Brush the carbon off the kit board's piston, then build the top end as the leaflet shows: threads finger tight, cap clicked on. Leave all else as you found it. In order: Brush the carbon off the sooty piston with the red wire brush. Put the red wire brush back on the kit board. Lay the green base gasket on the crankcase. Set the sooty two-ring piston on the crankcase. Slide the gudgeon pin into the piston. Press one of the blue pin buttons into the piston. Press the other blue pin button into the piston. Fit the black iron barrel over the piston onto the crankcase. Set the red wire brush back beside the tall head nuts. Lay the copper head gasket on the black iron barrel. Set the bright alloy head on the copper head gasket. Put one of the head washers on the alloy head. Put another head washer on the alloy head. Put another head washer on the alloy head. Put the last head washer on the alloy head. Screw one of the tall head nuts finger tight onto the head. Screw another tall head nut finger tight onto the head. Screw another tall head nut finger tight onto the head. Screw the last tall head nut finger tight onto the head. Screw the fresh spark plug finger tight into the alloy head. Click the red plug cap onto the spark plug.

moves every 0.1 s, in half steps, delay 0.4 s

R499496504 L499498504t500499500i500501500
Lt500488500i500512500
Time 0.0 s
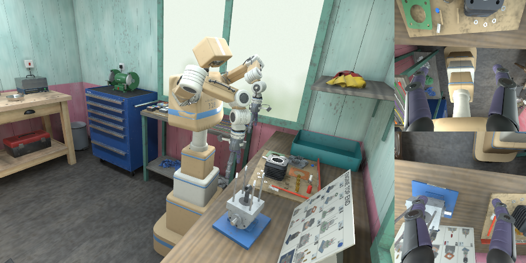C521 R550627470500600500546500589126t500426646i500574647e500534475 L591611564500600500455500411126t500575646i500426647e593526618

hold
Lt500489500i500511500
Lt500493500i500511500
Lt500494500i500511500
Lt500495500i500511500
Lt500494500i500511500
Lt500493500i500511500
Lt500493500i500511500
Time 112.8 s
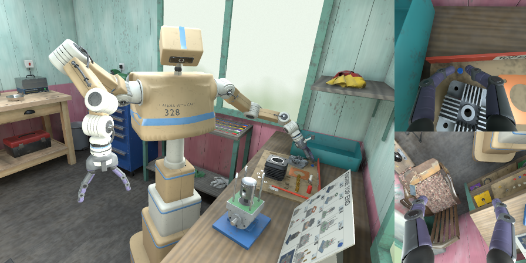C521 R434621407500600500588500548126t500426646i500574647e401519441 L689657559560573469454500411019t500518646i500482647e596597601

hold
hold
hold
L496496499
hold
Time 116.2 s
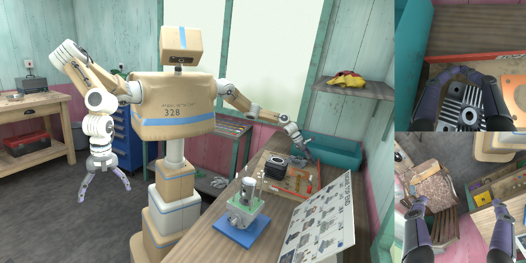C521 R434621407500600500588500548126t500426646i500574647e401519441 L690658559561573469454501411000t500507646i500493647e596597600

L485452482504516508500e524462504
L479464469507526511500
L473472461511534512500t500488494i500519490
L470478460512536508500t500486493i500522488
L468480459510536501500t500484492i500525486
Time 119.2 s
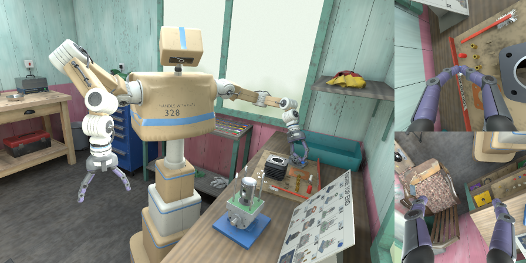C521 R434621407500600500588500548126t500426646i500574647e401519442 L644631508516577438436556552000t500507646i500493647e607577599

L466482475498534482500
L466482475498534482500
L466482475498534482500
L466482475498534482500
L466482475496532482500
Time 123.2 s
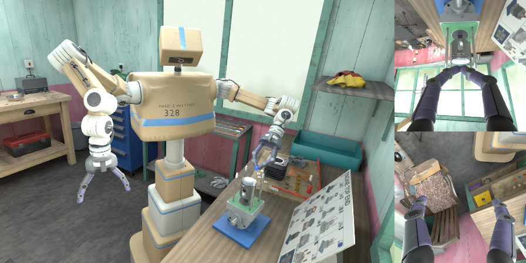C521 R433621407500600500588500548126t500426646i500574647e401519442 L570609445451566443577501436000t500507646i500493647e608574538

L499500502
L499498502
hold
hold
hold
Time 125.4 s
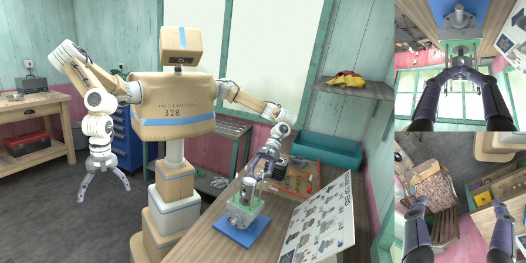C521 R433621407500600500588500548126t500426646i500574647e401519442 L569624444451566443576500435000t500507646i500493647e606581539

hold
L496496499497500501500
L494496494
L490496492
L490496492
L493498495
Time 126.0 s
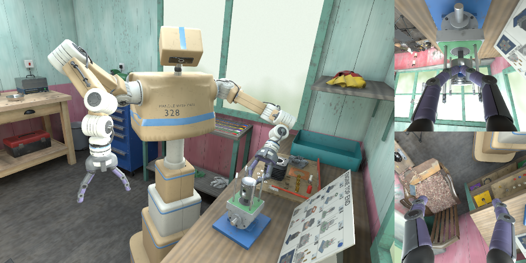C521 R433621407500600500588500548126t500426646i500574647e401519442 L567625443452566442577500436000t500507646i500493647e605582537

hold
hold
hold
L499496502
hold
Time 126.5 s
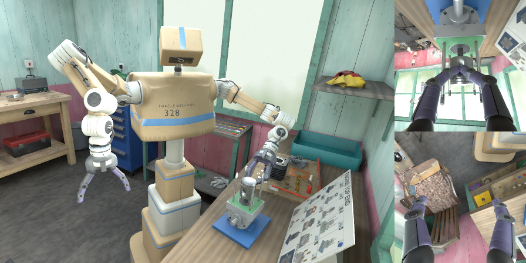C521 R433621407500600500588500548126t500426646i500574647e401519442 L565625440451565442577500436000t500507646i500493647e604582535

Lt500492496i500513493
Lt500494497i500511495
Lt500495497i500509495
Lt500499499i500504498
Lt500502500i500498499
Lt500503500i500496500
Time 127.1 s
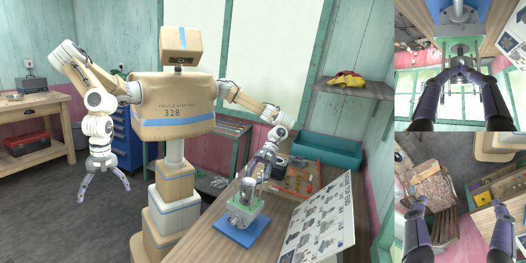C521 R433621407500600500588500548126t500426646i500574647e401519442 L565625440451565442577500436000t500507646i500493647e604582535

Lt500503500i500496500
Lt500503500
hold
hold
Lt500502501
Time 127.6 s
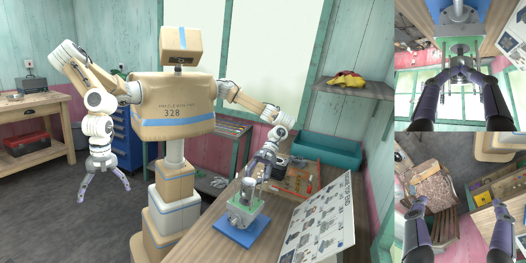C521 R433621407500600500588500548126t500426646i500574647e401519442 L565625440451565442577500436000t500509646i500492646e604582535

Lt500500501
hold
Lt500499500
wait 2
L505498510
L509498516t500494500i500504501
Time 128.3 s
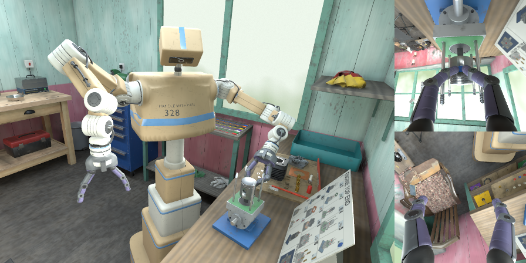C521 R433621407500600500588500548126t500426646i500574647e401519442 L565625440451565442577500436005t500512647i500490646e604582535

Li500505500
hold
Lt500497499i500505498
Lt500495498i500507497
hold
Lt500496498
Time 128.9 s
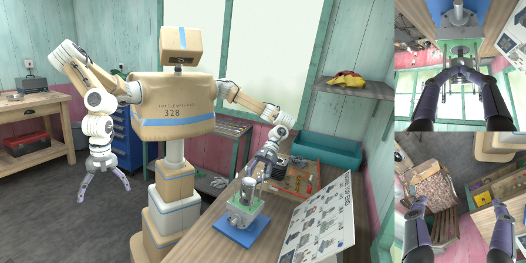C521 R433621407500600500588500548126t500426646i500574647e401519442 L567625442451565442577500436000t500507647i500492647e605582537

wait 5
Lt500497498
L497496501
L496496499i500506498
L495498496i500505498
L495498496t500497499
hold
hold
Lt500494497i500509496
Lt500488494i500518491
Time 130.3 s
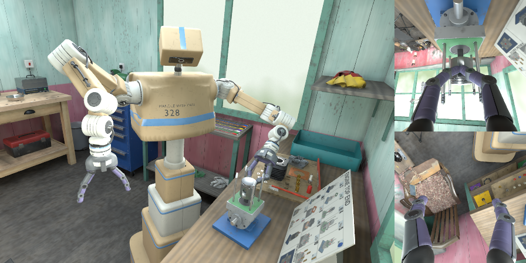C521 R433621407500600500588500548126t500426646i500574647e401519442 L566625441451565442577500436000t500506646i500493647e604582536

Lt500483490i500525485
Lt500482490i500527484
L509492516t500479488i500531480
L523486531t500479488
L522488529e517482523
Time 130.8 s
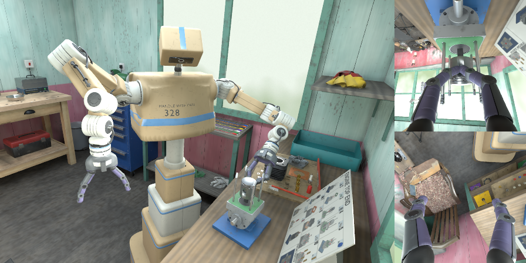C521 R433621407500600500588500548126t500426646i500574647e401519442 L566625440451565442577500436000t500506646i500494646e604582535

Lt500481489i500529482e513474507
L501496504t500488493i500520489e511468500
Lt500494496i500511494e509470499
L504474508t500497497i500508495
L510438519t500505499i500498498
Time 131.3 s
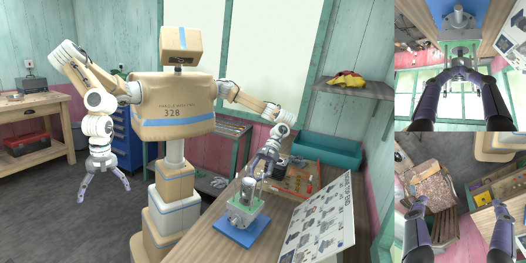C521 R433621407500600500588500548126t500426646i500574647e401519442 L569624445452565442577500436000t500505645i500494646e607581540

L511414523502500501500t500513501i500487501
L506402519503498503500t500515501i500484502
L500424530507490509500t500511501i500487502
L499462551514482515500t500504500i500494501
L499494563518478521500i500499500e514500550
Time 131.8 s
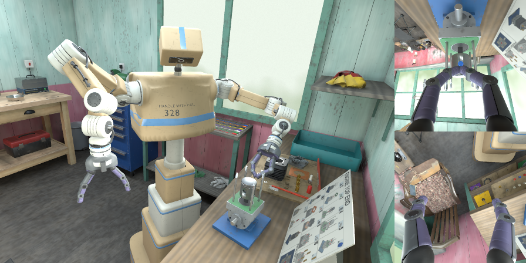C521 R433621407500600500588500548126t500426646i500574647e401519442 L570620446451565442577500436000t500506645i500494646e610573542

L500510566520476522500t500499500i500501500
L502514566520476522500
L503516565518476521500t500499501
L500516566518476521500t500499501i500501500
L501514564518476521500t500499500
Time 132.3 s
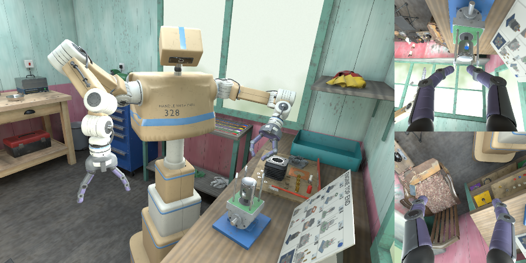C521 R433621407500600500588500548126t500426646i500574647e401519442 L571603457452566442583513446024t500521645i500480647e614566550

L501514564518476521500t500499500i500501500
L501516564520476522500t500499500i500501500
L501514564518476521500t500499500
L503514565519476519500
L505516563519476519500
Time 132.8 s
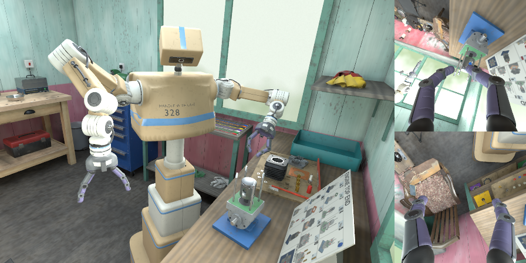C521 R433621407500600500588500548126t500426646i500574647e401519442 L572608474453566442588538472022t500519646i500481647e616568568

L507516560518476521500
L509514558518476521500
L511516559518476521500
L512516557519476519500
L514514558518474521500
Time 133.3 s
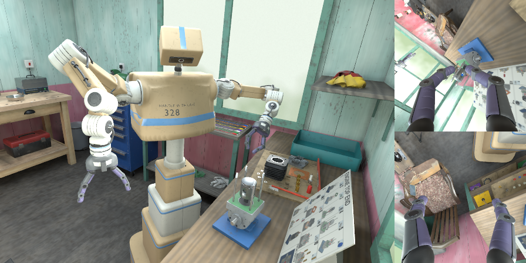C521 R433621407500600500588500548126t500426646i500574647e401519442 L573613491454568443582557501020t500518646i500482647e614564586

L514514556518474521500
L517516555519476519500
L519516553519476519500e480476533
L522514552516474521500e477482530
L523514550516474521500e479482524
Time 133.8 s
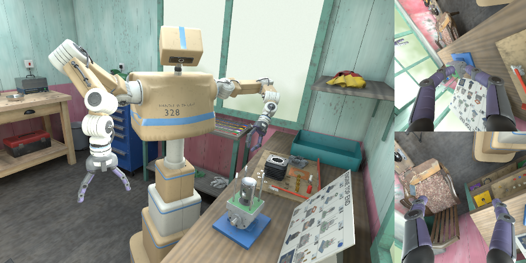C521 R433621407500600500588500548126t500426646i500574647e401519442 L577617507454568443566569530019t500518646i500482647e608555601

L525516549519474519500
L528516548519474519500
L530514547519474519500
L531514545519474519500
L532516543517474519500
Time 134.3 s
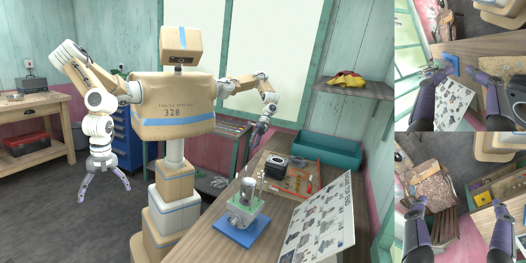C521 R433621407500600500588500548126t500426646i500574647e401519441 L582622521455569443541573555019t500518646i500482647e602548611

L533516544517474519500
L533514544517474519500
L537514540517474519500
L539516539516474521500
L542516538516474521500
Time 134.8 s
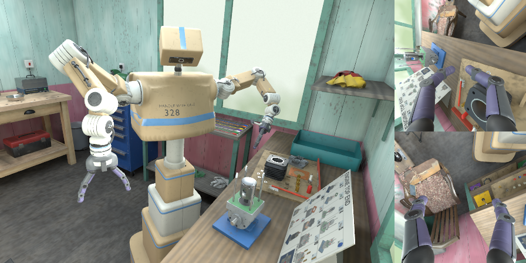C521 R433621407500600500588500548126t500426646i500574647e401519442 L591627533456570444512566574019t500518646i500482647e598544614

L542514536517474519500
L544514537519474519500
L544514537519474519500
L544516537517474519500
L542516536517474519500
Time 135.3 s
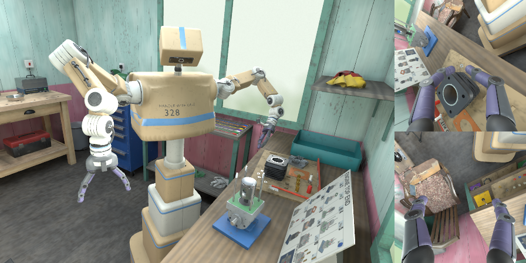C521 R434621407500600500588500548126t500426646i500574647e401519442 L602632544457570444480553582019t500518646i500482647e598544614

L544520537517472519500
L545528535517472517500
L548538534517474519500
L548548534517474519500
L546550531517474517500
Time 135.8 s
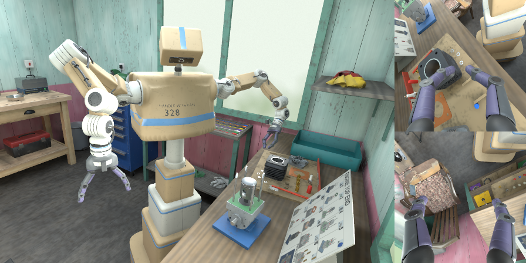C521 R434621407500600500588500548126t500426646i500574647e401519442 L615636554457571445452533581019t500518646i500482647e602547611

L542550532516476516500e528578440
L532538524512482513500e523576430
L526524511510486508500e517554440
L517514506506492502500e508532465
L502504505502498501500
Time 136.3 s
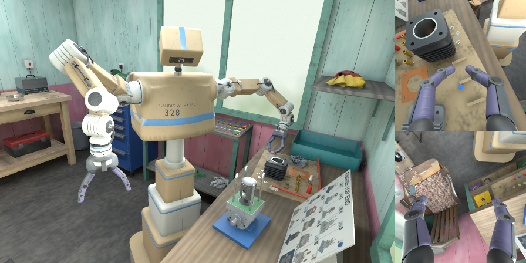C521 R434621407500600500588500548126t500426646i500574647e401519442 L629648563458572445428510569019t500518646i500482647e608559602

L497498503
hold
hold
hold
hold
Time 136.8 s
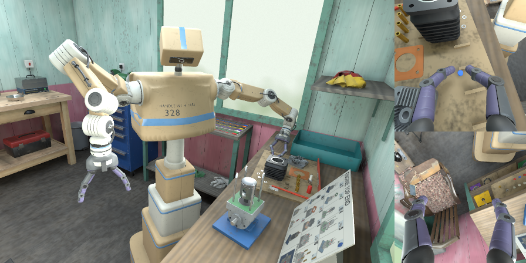C521 R434621407500600500588500548126t500426646i500574647e401519442 L635655567459573445420500561019t500518646i500482647e612572590

L496496499
hold
L496498499
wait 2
L499510504
L499522504
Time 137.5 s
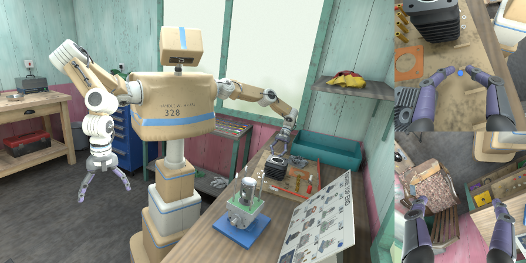C521 R434621407500600500588500548126t500426646i500574647e401519442 L635655567459573446420500561019t500518646i500482647e612572590

L499526502503498499500
L499520502
L497510501500500500500
L496502501
hold
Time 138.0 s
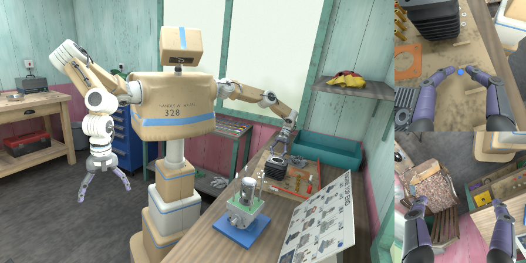C521 R434621407500600500588500548126t500426646i500574647e401519442 L635658567458573446421500561019t500518646i500482647e612575588

L497498501
hold
hold
L497500501
L497504501499500497500
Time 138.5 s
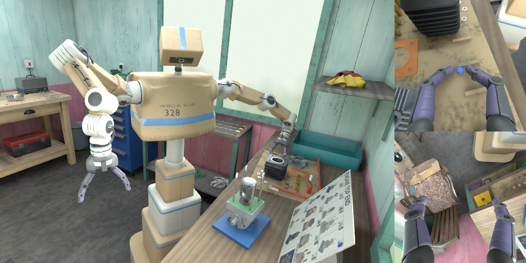C521 R434621407500600500588500548126t500426646i500574647e401519442 L635661567459573446420499560019t500518646i500482647e611578587

L497504501
hold
hold
Lt500495500i500506500
hold
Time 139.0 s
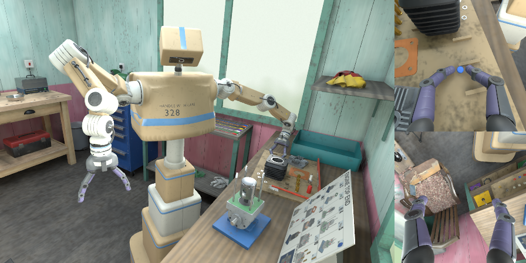C521 R434621407500600500588500548126t500426646i500574647e401519442 L636662567459573446420500560019t500518646i500482647e611579586

Lt500495500
Lt500495500i500506500
Lt500495500i500506500
Lt500495500i500506500
Lt500495500i500506500
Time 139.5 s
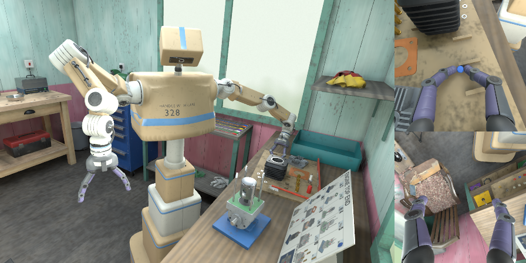C521 R434621407500600500588500548126t500426646i500574647e401519442 L636663567459573446420501560011t500514646i500486647e611580586

Lt500499500i500503499
Lt500492496i500512494
Lt500489495i500518491
hold
L497490501
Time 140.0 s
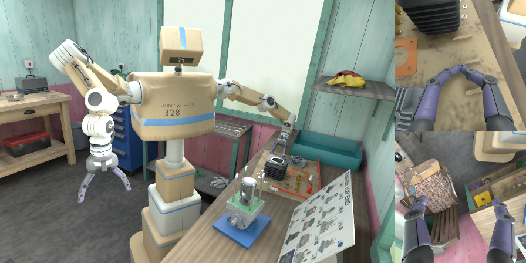C521 R434621407500600500588500548126t500426646i500574647e401519442 L636662567459573446420501560000t500508646i500493648e611580586

L497482501t500487494i500519490
L496476501t500489495i500517492
L497472501
L498470499
L496472499
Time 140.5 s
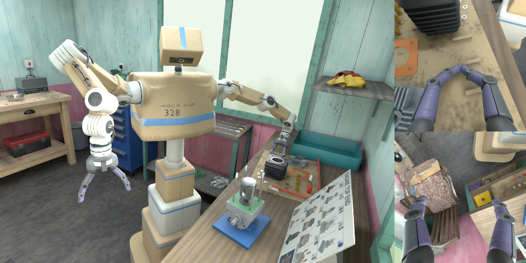C521 R434621407500600500588500548126t500426646i500574647e401519442 L636662567460574446420501560000t500508646i500493647e611579587

L496482501
hold
hold
hold
L492478506505498498500
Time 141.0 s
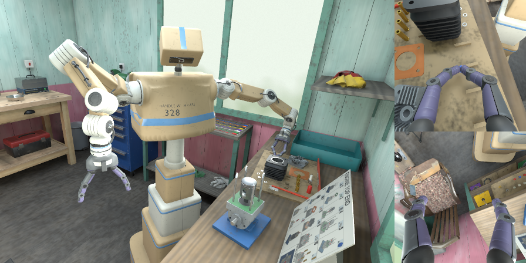C521 R434621407500600500588500548126t500426646i500574647e401519442 L636655567460574446420501560000t500508646i500493647e612572590

L488456511513496492500
L482434515519496488500t500487494i500519490
L479418518524496485500
L476410519527494482500t500489495i500517491
L476406519530494481500t500486493i500521489e448436564
L476406521529494483500t500484492i500524487e452432545
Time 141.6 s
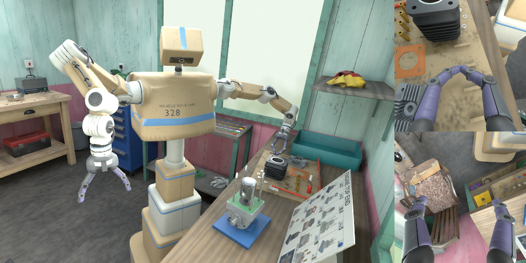C521 R434621407500600500588500548126t500426646i500574647e401519442 L635651568462577448419500559000t500508646i500493647e611565596

L476408519529494483500t500482490i500527484e460426524
L478406520529492483500t500480489i500529482e460416511
L478410520529492485500t500478487i500532479e463410496
L479416518527494484500t500477487i500533478e464410483
L480426514524496487500e464418477
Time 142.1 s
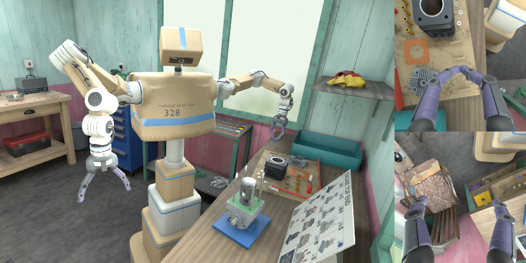C521 R433621407500600500588500548126t500426646i500574647e401519442 L631628574480593469416499554000t500508646i500493647e597545616

L485442512516496491500e473442480
L490460509511496493500t500480489i500530481
L494480504506498496500t500482490i500528483
Lt500488494i500519490
Lt500489495i500517491
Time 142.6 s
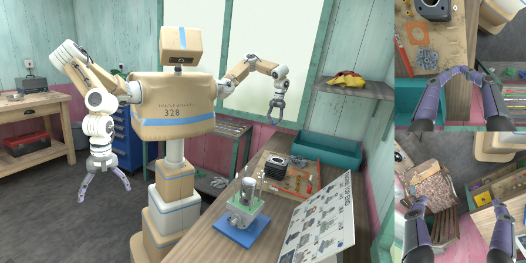C521 R433621407500600500588500548126t500426646i500574647e402519441 L626605580497600494412500548000t500507646i500493647e586521615

L499498504499500502500
hold
L497498501
hold
B500500496
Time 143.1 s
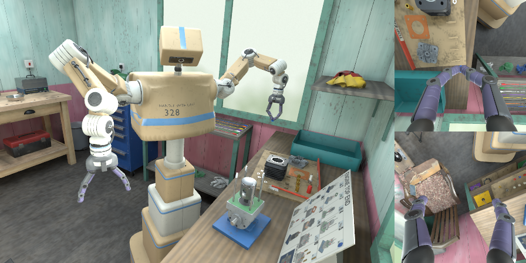C521 R433621407500600500588500548126t500426646i500574647e401519441 L625600581501600500411500546000t500508646i500493647e583517614

B501500490
B501500484
B501499478
B502499471
B502500465
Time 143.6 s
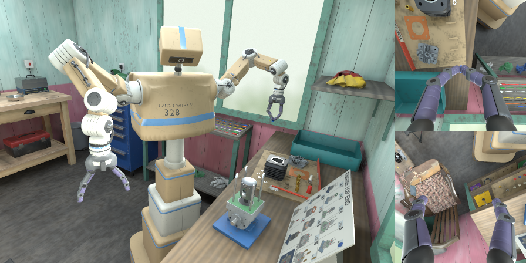C521 R432621407500600500588500547126t500426646i500574647e401519442 L625600580500600500412500547000t500508646i500493647e584517613

B502500459
B503499452
B503499446
B503499441
B504499438
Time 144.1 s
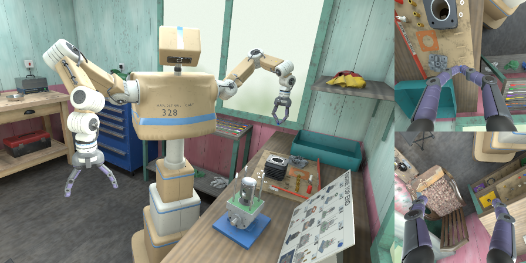C521 R419621412500600500593500538126t500426646i500574647e392519449 L629600563500600500417500556000t500508646i500493647e590517602

B505498432
B504498430
B504499426
B505499423
B505498419
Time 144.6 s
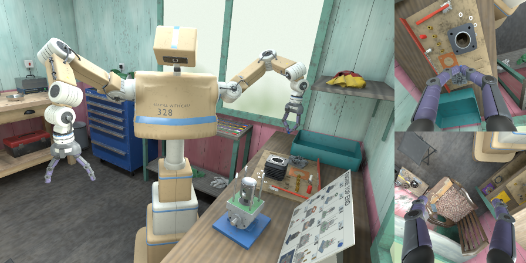C521 R393621427500600500599500516126t500426646i500574647e376519467 L631600528500600500432500573000t500508646i500493647e602517575

B505498418
B505498416
B505498416
B505498415
B504499417
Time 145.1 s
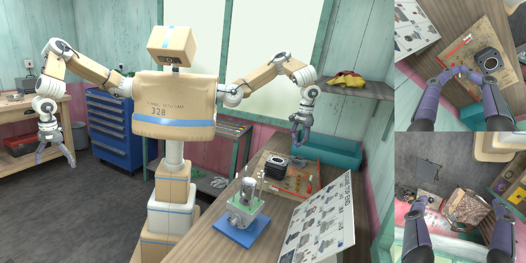C521 R368620450500600500600500491126t500426646i500574647e360519497 L624600487500600500453500588000t500508646i500493647e607517537

B504499416
B505498418
B505498420
B505499424
B504499425
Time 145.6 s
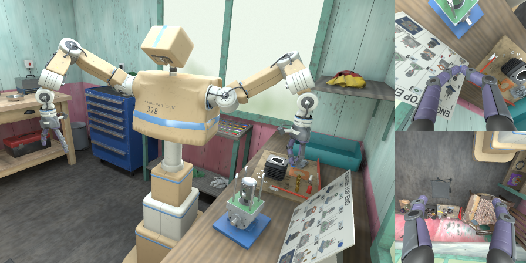C521 R344621491500600500590500457126t500426646i500574647e353519534 L597600437500600500486500599000t500508646i500493647e600517494

B504498428
B504498432
B504499436
B503499442
B503499446
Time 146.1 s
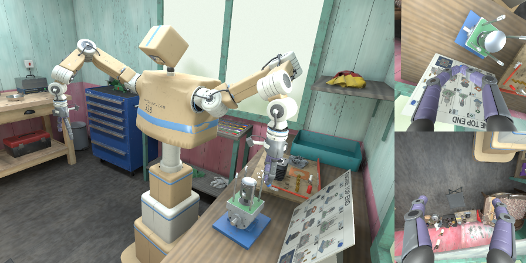C521 R336621530500600500574500432126t500426646i500574647e358519569 L562600405500600500515500599000t500508646i500493647e582517457

B503499454
B503499458
B502500464
B502500471
B501500478
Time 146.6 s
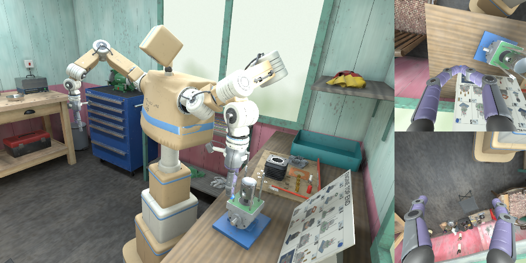C521 R338621561500600500557500417126t500426646i500574647e368519595 L530600388500600500537500593000t500508646i500493647e561517434

B501499483
B501500490
hold
hold
hold
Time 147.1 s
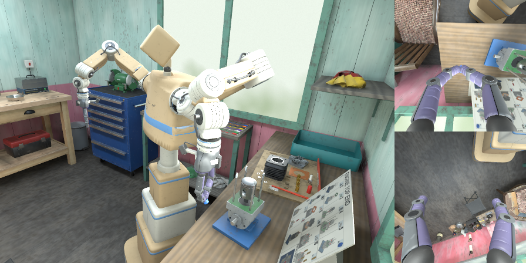C521 R342621576500600500547500412126t500426646i500574647e377519607 L513600382500600500548500588000t500508646i500493647e547517423

hold
hold
L502498505500508500500e493490502
L506498506503518499500e490486503
L507496509504526499500
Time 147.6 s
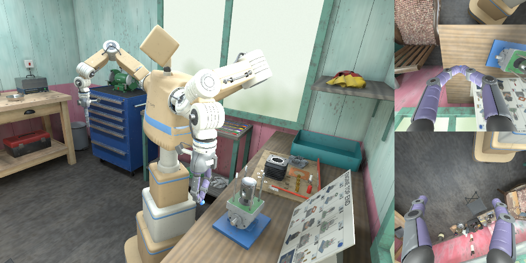C521 R343621577500600500546500411126t500426646i500574647e378519608 L511600381500600500549500587000t500508646i500493647e545517422

L509498510505530498500
L511498510505534498500
L511498512505536498500
L511496512505538498500
L511498512507538498500
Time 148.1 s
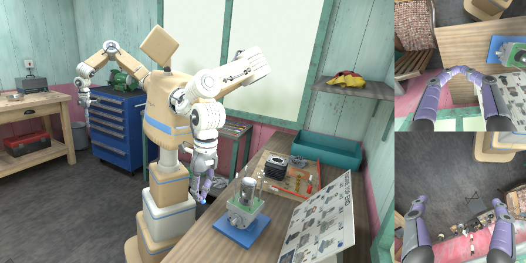C521 R342621577500600500546500411126t500426646i500574647e378519608 L512600382501600503561497579000t500508646i500493647e544515422

L511498512507538498500
L511498512507536498500
L513498511507536498500
L513498511508536501500
L511496512508538501500
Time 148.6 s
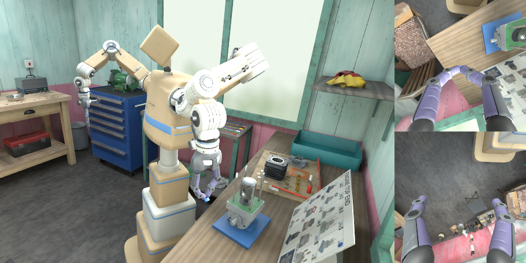C521 R343621577500600500546500411126t500426646i500574647e378519608 L515600385505600507584492553000t500508646i500493647e542513423

L511496512508538501500
L511498512508536501500
L511498512508536501500
L511498512509536499500
L511498510508536501500
